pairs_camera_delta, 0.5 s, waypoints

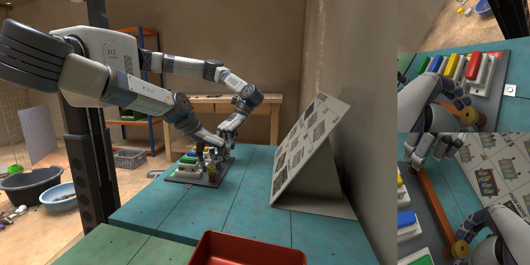R 40 107 686, 4 97 24, 96 -10 24, 30, tips 14 24 125, 24 69 126, 6 69 125, -10 41 60, -22 40 55. L 114 59 862, 6 97 25, 92 -15 36, 30, tips 16 -25 124, 24 -70 126, 6 -70 126, -10 -42 58, -22 -41 53. Base. Camera 1138, -5 -97 -25

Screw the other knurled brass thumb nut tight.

R: position x=+1 y=+1 z=-2 rotation rx=-1.1 ry=-29.9 rz=-7.5 grip=-1 thumb thumb_x=+0 thumb_y=+0 thumb_z=+0 index index_x=+0 index_y=+0 index_z=+0 middle middle_x=+0 middle_y=+0 middle_z=+0 ring ring_x=+0 ring_y=-1 ring_z=+6 little little_x=+1 little_y=-1 little_z=+5 | L: position x=+0 y=-1 z=+1 rotation rx=-2.7 ry=-46.8 rz=-11.8 grip=-1 thumb thumb_x=+0 thumb_y=+0 thumb_z=+0 index index_x=+0 index_y=+1 index_z=-1 middle middle_x=+0 middle_y=+1 middle_z=-1 ring ring_x=+0 ring_y=+0 ring_z=+5 little little_x=+1 little_y=+1 little_z=+6 | base forward=+0 left=+0 turn_left=+0.0
